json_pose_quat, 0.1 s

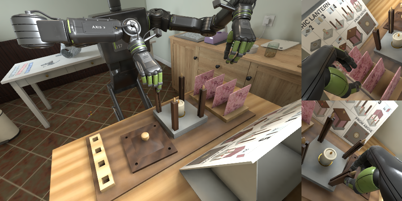R 481 -40 985, 2 2 -100, 100 2 2, 3, tips 15 36 124, 15 62 125, 7 45 63, -10 42 56, -22 41 51. L 543 262 1035, -11 -21 -97, -86 50 -1, 30, tips 15 -25 124, 24 -69 125, 6 -69 125, -10 -40 66, -21 -39 59. Base. Camera 911 -247 1277, -75 31 -59, 46 88 -12
{"right": {"position": [0.481, -0.040, 0.985], "rotation": [0.002, 0.701, 0.713, 0.015], "gripper": 0.003, "thumb": [0.015, 0.036, 0.124], "index": [0.015, 0.062, 0.125], "middle": [0.007, 0.045, 0.063], "ring": [-0.010, 0.042, 0.056], "little": [-0.022, 0.041, 0.051]}, "left": {"position": [0.543, 0.262, 1.035], "rotation": [0.099, 0.494, -0.861, 0.065], "gripper": 0.030, "thumb": [0.015, -0.025, 0.124], "index": [0.024, -0.069, 0.125], "middle": [0.006, -0.069, 0.125], "ring": [-0.010, -0.040, 0.066], "little": [-0.021, -0.039, 0.059]}, "base": [0.000, 0.000, 0.000]}

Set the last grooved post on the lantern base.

{"right": {"position": [0.481, -0.040, 0.983], "rotation": [0.002, 0.700, 0.714, 0.015], "gripper": 0.000, "thumb": [0.016, 0.053, 0.118], "index": [0.018, 0.045, 0.119], "middle": [0.007, 0.044, 0.063], "ring": [-0.010, 0.043, 0.056], "little": [-0.021, 0.041, 0.051]}, "left": {"position": [0.544, 0.262, 1.035], "thumb": [0.015, -0.025, 0.125], "middle": [0.006, -0.070, 0.125], "ring": [-0.010, -0.041, 0.065]}}
